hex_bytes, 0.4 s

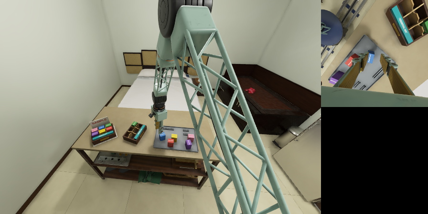R -15 730 620, -2 100 2, -46 -2 89, 49. Camera 1666, 0 61 79, 100 0 0

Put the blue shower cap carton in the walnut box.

6E272890781280396DB87
